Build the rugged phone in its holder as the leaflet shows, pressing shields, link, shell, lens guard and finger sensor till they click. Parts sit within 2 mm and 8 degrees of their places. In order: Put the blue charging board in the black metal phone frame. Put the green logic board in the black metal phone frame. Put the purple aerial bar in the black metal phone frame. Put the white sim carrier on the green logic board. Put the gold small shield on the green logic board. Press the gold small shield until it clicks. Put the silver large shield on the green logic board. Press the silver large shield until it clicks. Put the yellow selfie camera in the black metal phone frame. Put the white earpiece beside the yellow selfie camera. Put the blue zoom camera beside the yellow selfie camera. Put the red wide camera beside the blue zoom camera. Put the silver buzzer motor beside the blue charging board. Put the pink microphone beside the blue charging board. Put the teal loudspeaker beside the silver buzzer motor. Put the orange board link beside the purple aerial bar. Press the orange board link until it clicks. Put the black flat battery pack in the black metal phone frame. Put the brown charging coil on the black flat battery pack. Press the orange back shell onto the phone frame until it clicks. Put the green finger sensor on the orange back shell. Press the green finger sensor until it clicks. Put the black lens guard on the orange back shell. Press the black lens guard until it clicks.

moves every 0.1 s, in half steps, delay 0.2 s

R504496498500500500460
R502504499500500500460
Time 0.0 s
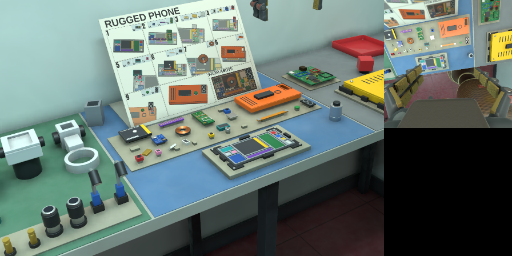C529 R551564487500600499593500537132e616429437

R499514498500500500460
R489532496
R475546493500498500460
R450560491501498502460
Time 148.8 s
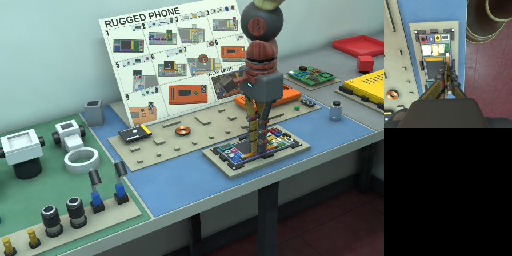C529 R531628454501600499547499412000e569461442

R504510498
hold
hold
R502502499
R502498499
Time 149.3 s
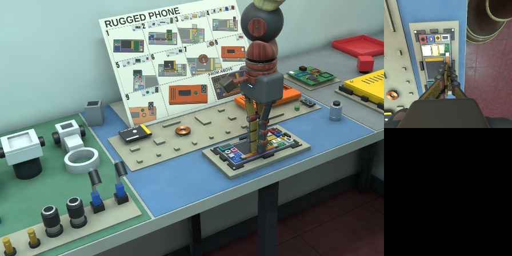C529 R531628455501600499547499412000e569462442

R502492499
R504488498
R504488498
hold
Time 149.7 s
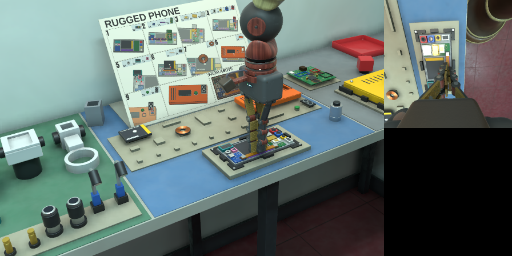C529 R531627455501600499547499412000e569461442

hold
hold
R496492502500500500540
R489488505500500500540
R471486513501500502540
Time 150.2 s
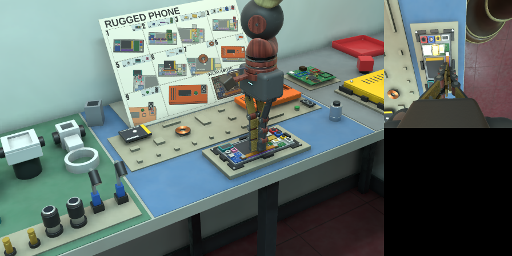C529 R531627455501600499547499412000e570460441

R454488520500500500540
R431490528500500500540
R417492534500500500540
R408492540503500501540
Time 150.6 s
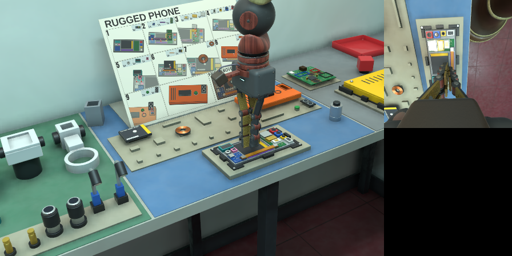C529 R524625458501600499547499412005e567462443

R403492542501500502540
R400494541501500502537
R400496541
R401496543
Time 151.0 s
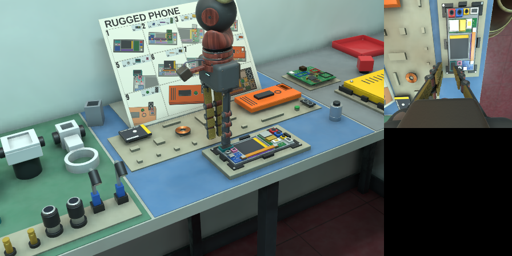C529 R505624466501600499547499412040e561470446

R401494543
R401496543
R402498541
R405498542
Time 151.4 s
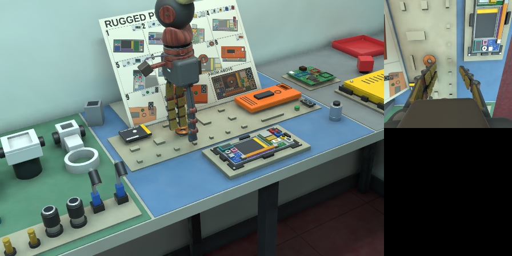C529 R484624474501600499547499412063e553482449

R408498540
R423500534
R440502526
R462502517
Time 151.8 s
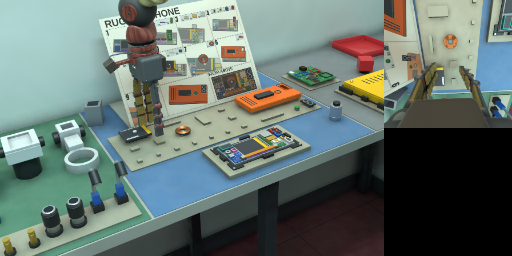C529 R464625483501600499547499412063e546498452

R478502510
hold
hold
hold
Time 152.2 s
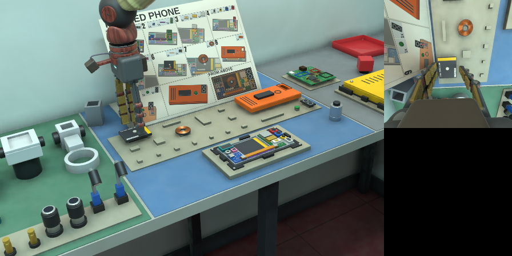C529 R457626486501600499547499412063e544506453

hold
hold
R502502499
R502508499
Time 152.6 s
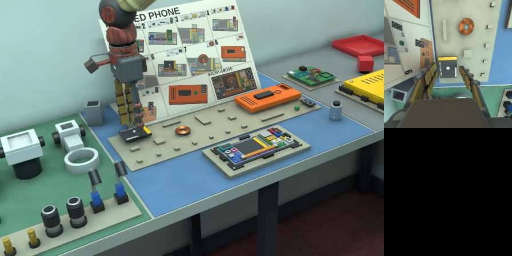C529 R457626486500600500547500412063e544505453

R504512498
R504510498500500500500
R504504498
R504500498
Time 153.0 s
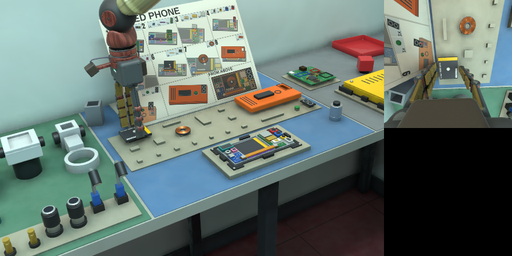C529 R457629486501600500547499412063e543507453

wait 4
R504494498
hold
hold
hold
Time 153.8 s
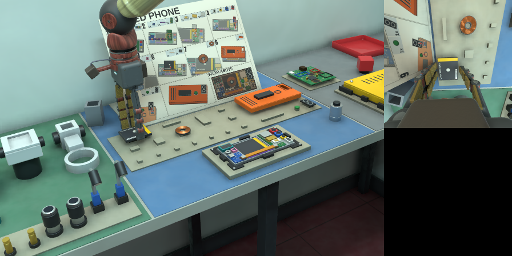C529 R457629486501600500547499412063e543508453

hold
hold
R504496498
hold
hold
R504496498500500500491
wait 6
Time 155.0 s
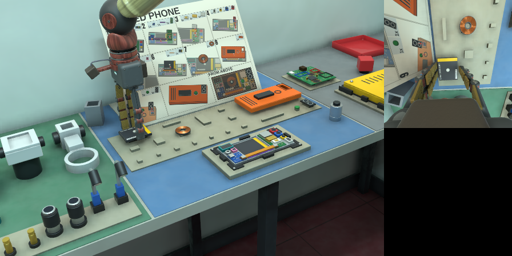C529 R457629486501600499547499412056e543508453

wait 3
R504486498
R509478496
R523470492
R542468486
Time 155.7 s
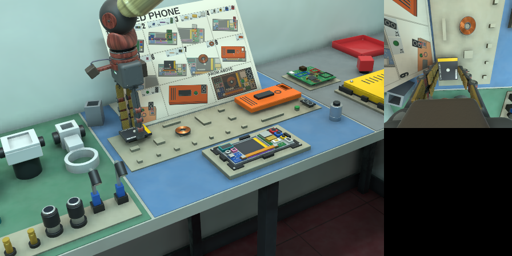C529 R457628486501600499547499412056e544506453

R565472478
R584478472
R597486468497500499500
R601488467
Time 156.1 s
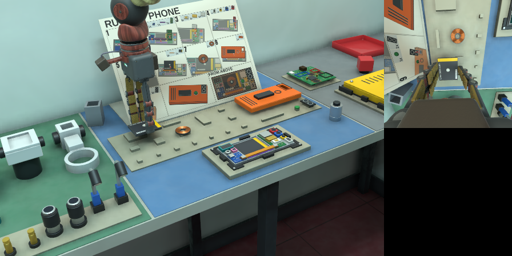C529 R468623482500600500547500412056e549491452

R601492467
R603494466498500496500
R603494466
R603494466
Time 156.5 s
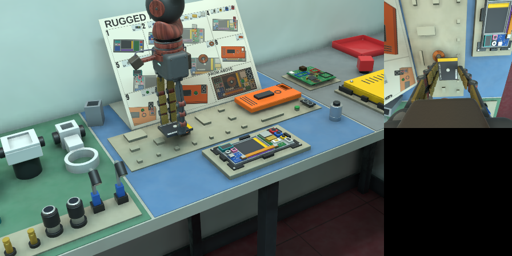C529 R488622476500600499547499412056e557477450

R600496465497498499500
R600498465
R599500468497500497500
R596502469
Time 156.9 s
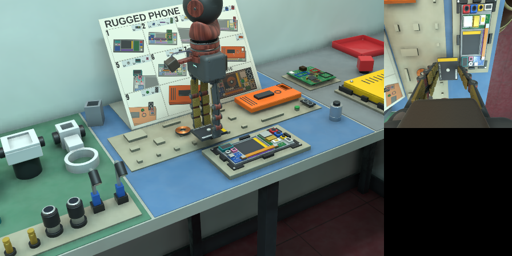C529 R508622469501600498548498412056e565467448

R580506474
R565508478
R540510487
R523510492499500498500
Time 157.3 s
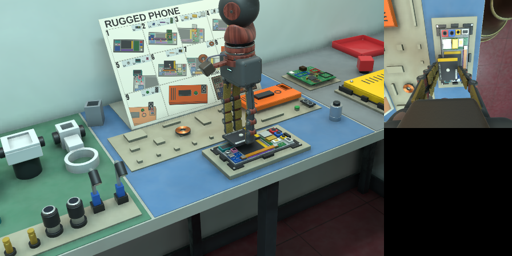C529 R525624464501600497548497412056e570462446

hold
R504500498
hold
hold
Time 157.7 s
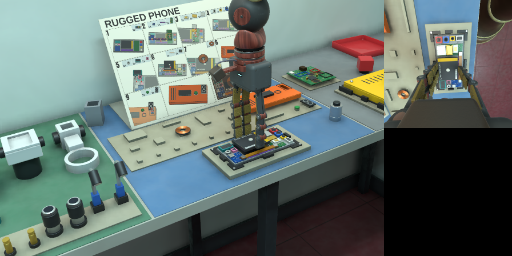C529 R527626463502600496548496412056e570462447

hold
R501498497
R499500498
R501502497
R502502499
hold
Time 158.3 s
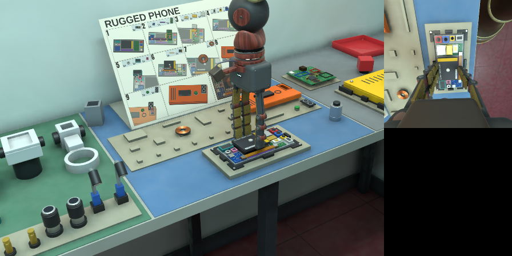C529 R527626463502600496548496412056e570463447

R503500501
R503498501502500499500
R503498501
hold
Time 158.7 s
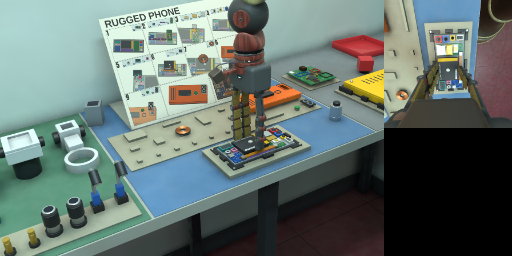C529 R527627463502600496548496412056e569464447

R502498499499500498500
hold
hold
hold
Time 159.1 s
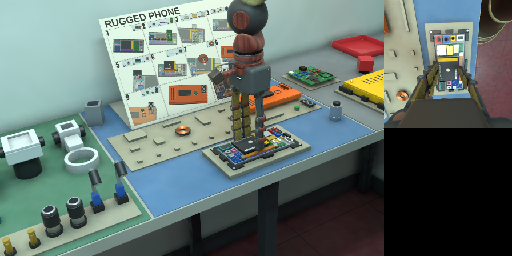C529 R527627463504600497547495412056e569464447

R504496498503500501513
Re484500507
R504496498500500500500
hold
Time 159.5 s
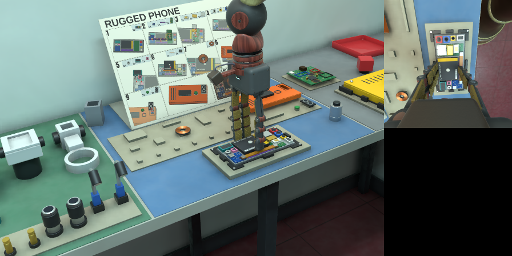C529 R527627463504600498547496412056e568464447

hold
hold
R502496499
hold
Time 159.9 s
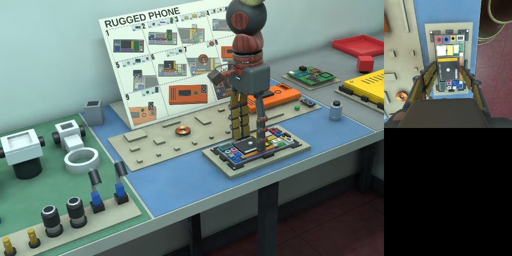C529 R527627463504600497548496412069e568463447

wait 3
R502490499500500500477
R500482500
R490480507
R478482514501500502500
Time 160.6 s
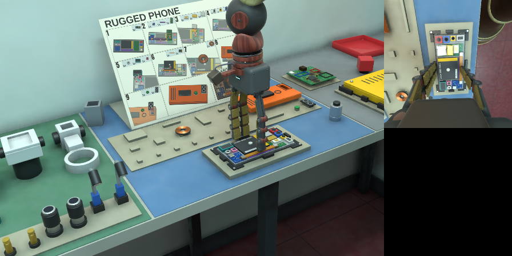C529 R527627463504600497547496412069e568463447

R459488527
R442492536
R428494545503500501500
R422496547
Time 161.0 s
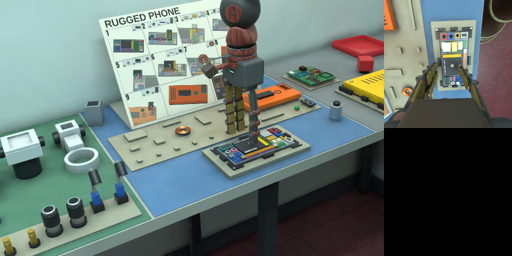C529 R521624467503600497547496412050e567464449

R421494548503500503500
R421496548502500504500
R422498547502500504500
R428500545502500504500
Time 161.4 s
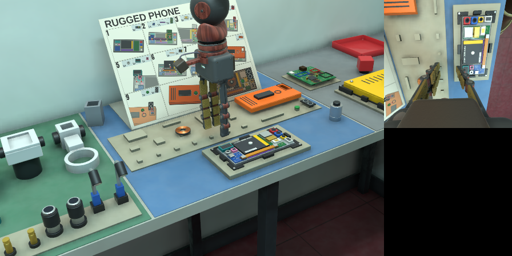C529 R505624477503600498548497412046e561472452

R438504538
R452506530502500504500
R471508519
R487508510
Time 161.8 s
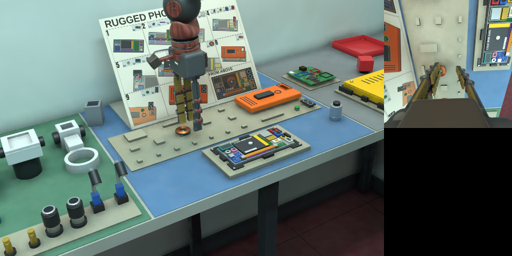C529 R490625485502600499548498412046e556481455

hold
hold
hold
hold
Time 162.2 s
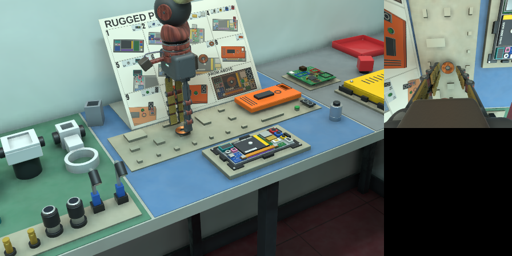C529 R487627487501600499548499412046e555483456

hold
R502502499
R502508499
R504510498
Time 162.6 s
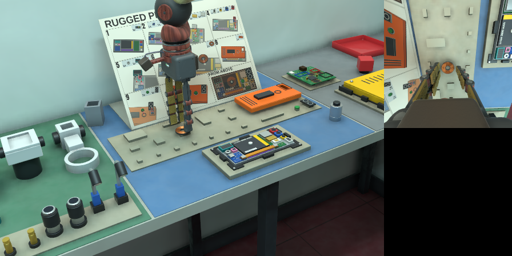C529 R487627487501600499548499412046e555483456

R504508498503500501500
R502504499
hold
R502498499
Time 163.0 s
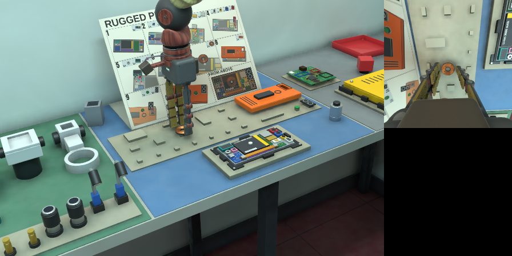C529 R487630487500600500548500412046e555485456

hold
hold
hold
R502496499500500500490
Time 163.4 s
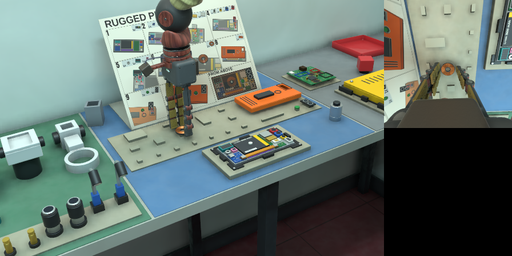C529 R487630487500600500548500412046e555485456

hold
hold
hold
hold
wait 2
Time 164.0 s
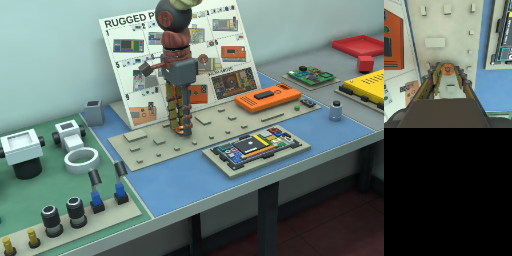C529 R487630487501600500548500412038e555485456

hold
R505486498
R508476494
R522468486
R542468475
R566474460
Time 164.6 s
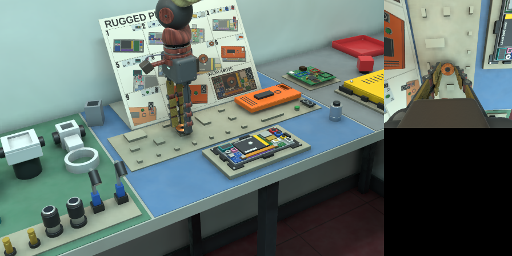C529 R489627486500600500548500412038e556481455

R581480450
R593488442
R596492440
R598496440
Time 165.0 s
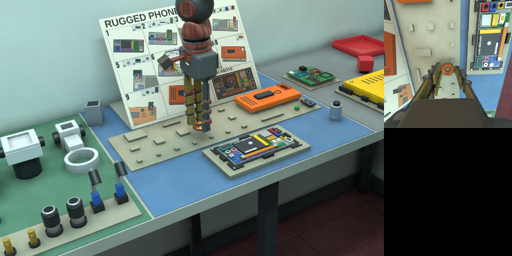C529 R503623477500600501548501412038e563470451

R593498442
R579500450
R564502461
R543506474
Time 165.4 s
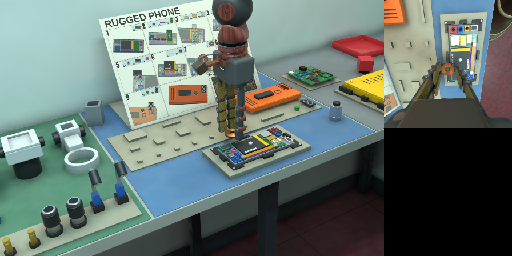C529 R521623466500600501548501412038e569462446

R524506485
R510504493
R505498498499500498500
hold
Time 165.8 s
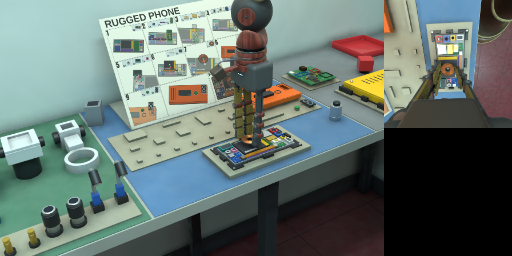C529 R527625463500600500548500412038e570461445

hold
hold
R502500499502500499500
R502502499
R502502499503500501500
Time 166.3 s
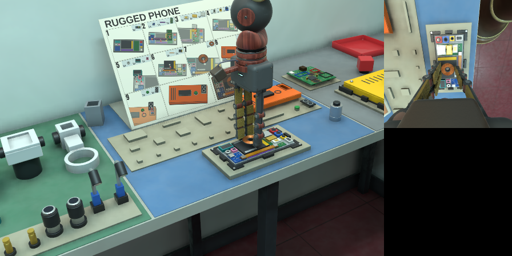C529 R527625463501600500548500412038e570461445

R502500499
R504500498
R504500498
R502502499
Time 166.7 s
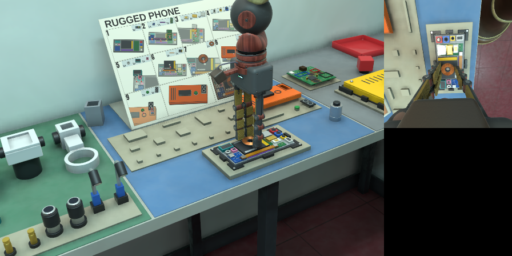C529 R527626463501600502548501412038e570462445

hold
R502500499
hold
hold
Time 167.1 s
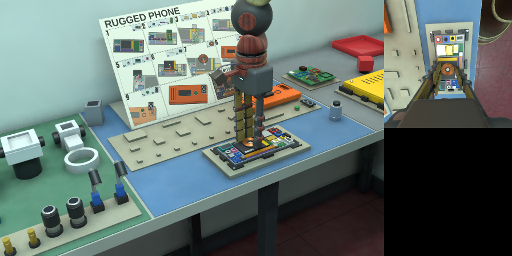C529 R527627463501600502548501412038e569462445

R502498499500500500514
hold
hold
hold
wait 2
